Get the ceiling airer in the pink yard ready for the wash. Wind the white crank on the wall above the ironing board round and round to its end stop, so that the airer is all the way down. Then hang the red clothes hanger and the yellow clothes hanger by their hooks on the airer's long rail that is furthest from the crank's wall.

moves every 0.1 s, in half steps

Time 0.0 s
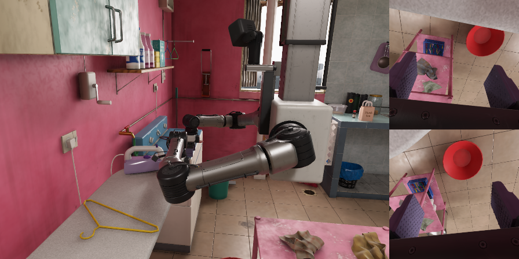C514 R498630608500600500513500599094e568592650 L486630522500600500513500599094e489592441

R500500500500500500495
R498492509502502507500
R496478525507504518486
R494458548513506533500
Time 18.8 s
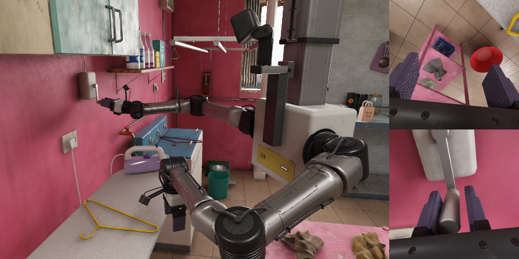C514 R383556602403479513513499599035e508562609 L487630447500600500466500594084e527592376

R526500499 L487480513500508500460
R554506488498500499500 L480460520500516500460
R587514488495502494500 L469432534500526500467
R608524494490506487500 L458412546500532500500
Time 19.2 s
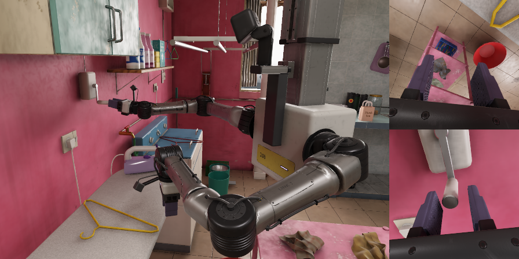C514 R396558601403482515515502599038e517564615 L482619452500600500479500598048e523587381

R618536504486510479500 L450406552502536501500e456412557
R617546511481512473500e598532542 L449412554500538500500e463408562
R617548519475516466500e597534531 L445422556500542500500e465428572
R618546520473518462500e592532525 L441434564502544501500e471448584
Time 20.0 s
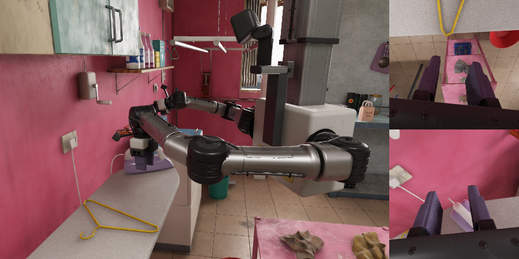C514 R446568607414539533544522587038e555573626 L458594477501600500540500592038e511563414

R615474507472518461500e534512501 L461488541500530503500
R600474504475516466500 L475492526499518502500
R572480502482512474500 L487496510500508500500
R543488503489508482500
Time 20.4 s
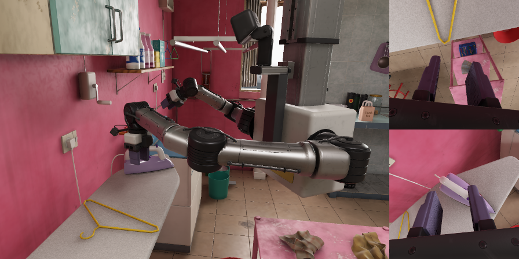C514 R464563608428561533556524579038e560575627 L453593482501600500550499586038e511560426

R520494503
hold
hold
R500500500500502500500
hold
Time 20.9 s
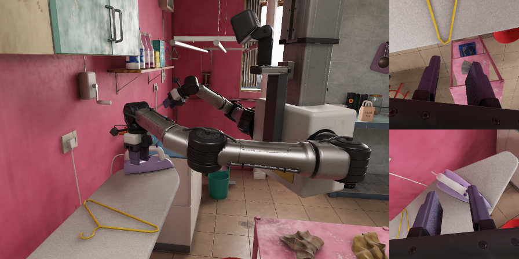C514 R466563608430563533558524578038e561574627 L453593482501600500550499586038e511560426

hold
R498502499 L500502500
R497508500e496508499 L500508500
R500520500e498522499 L500520500e501516498
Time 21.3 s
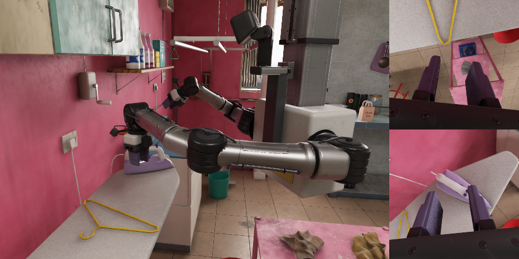C514 R466564608430563533558524578038e560575627 L453594482500600500550499587038e511561426

R502534501e500534500 L500534500e501530498
R502546501e503542500 L500544500e500542500
R500552500e504544501 L500554500e500550497
R500550500e504542501 L502550501e500548497
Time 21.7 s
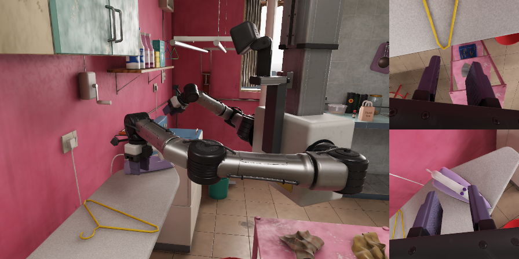C514 R466574608430563533558524578038e561583627 L453604482500600500550499587038e511569425

R500550500e503546500 L500550500e501548498
R500542500e500544500 L500542500e500542500
R500536500e497540500 L500536500e500538500
R500540500e500542500 L500540500e500542500
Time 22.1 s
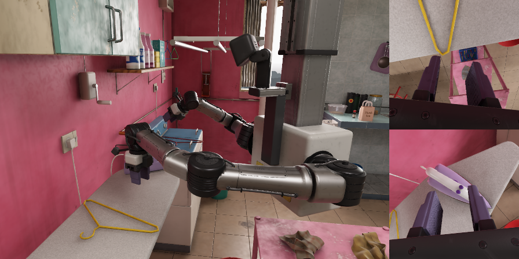C514 R466583608430563533558524578038e561592627 L453612482500600500550499587038e511578425

R500540500e500540500 L500540500e500540500
R500540500e500538500 L500540500e500540500
R500538500e500538500 L500536500e500538500
R500536500e500538500 L500536500e500538500
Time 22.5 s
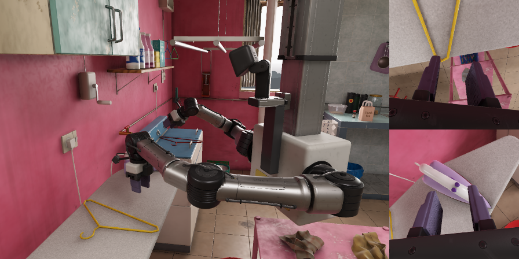C514 R466591608430563533558524578038e561600627 L453621482501600500550499587038e511586425

R500534500e500536500 L500534500e500534500
R500532500e500534500 L500534500e500532500
R500524500e497530500 L500526500e500526500
R500512500e494522501 Le502516501
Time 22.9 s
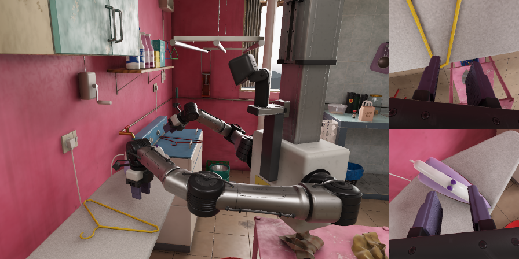C514 R466597608430563533558524578038e561607626 L453627482501600500550499587038e511593425

hold
hold
hold
hold
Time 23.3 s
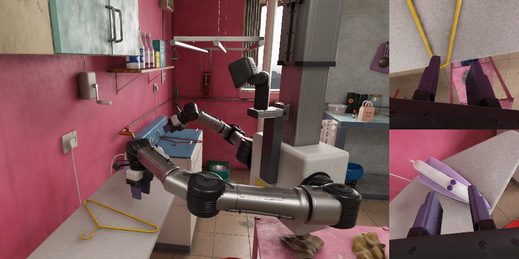C514 R466597608430563533558524578038e560608627 L453627482500600500550499587038e511593426

L501522498499500502497
L502546497
L504572495
L505586494500502500500
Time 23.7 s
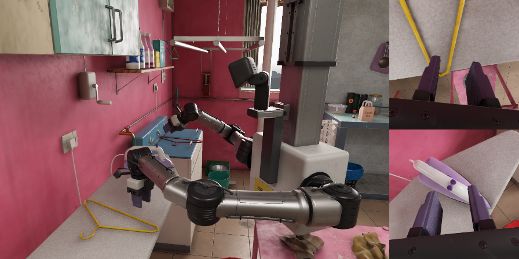C514 R466597608430563533558524578038e560608627 L454635481500600500550500587038e510598424

L504584495
L502570497500500500494
L501554498
L500542500
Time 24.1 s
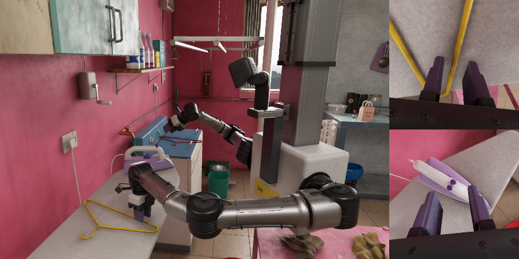C514 R466597608430563533558524578038e560608627 L454651481500600500551500586029e511608422

L500528500
L500518500
hold
hold
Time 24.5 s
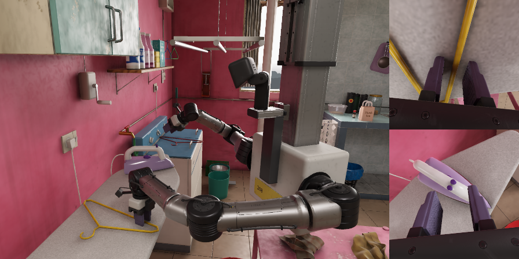C514 R466597608430563533558524578038e560608627 L454654481500600500551500586029e511610422

L500500500500500500471
hold
hold
hold
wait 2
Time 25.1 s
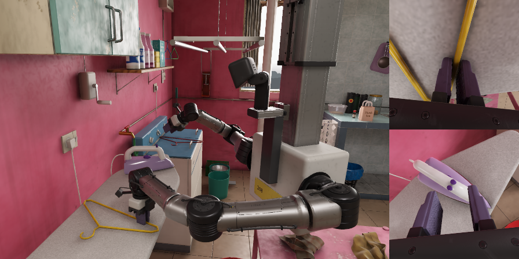C514 R466597608430563533558524578038e560608627 L454654481500600500551500586008e511610422

hold
hold
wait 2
L500480500
L500458497e497472498
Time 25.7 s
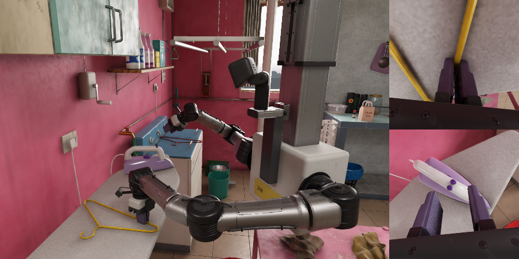C514 R466597608430563533558524578038e560608627 L454653481500600500551500586007e511610422

L500434490498502503500e497458488
L501422476492502507500e498448476
L505422451485504513500
L505430424475506519500
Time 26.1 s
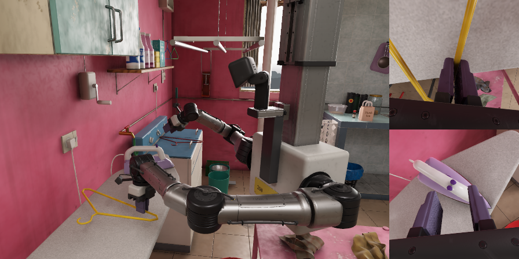C514 R466597608430563533558524578038e561608627 L455640477496600496551505586007e511600417

L507442395466508525500
L510448374460510530500
L511454363457512533500e529442396
L514456360456512534500
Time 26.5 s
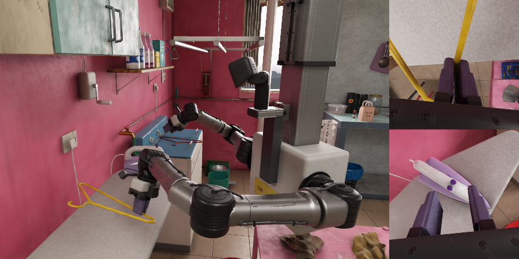C514 R466597608430563533558524578038e561608627 L456628455476593473553536577007e515589397

L517458359456512534500
L518460361455510536500
L520462362453510535500
L520462365455510533500e564460410
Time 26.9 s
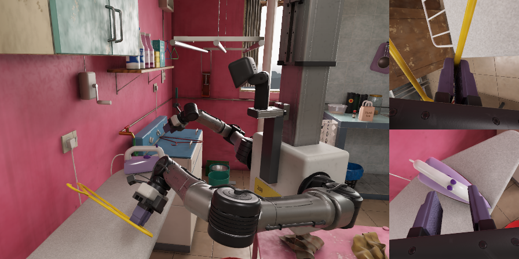C514 R466597608430563533558524578038e561608627 L460618422449567447543574552007e525580376

L521466377460510530500e563466420
L517470395467508527500e559476432
L511478426475506519500e545488451
L507486455483504512500e528490473
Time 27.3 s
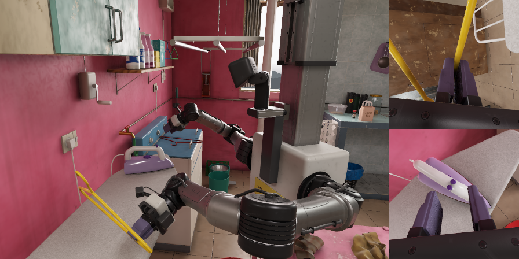C514 R466597608430563533558524578038e561608627 L464613401435544437531590531007e537574362

L503494480
hold
hold
hold
B499499500
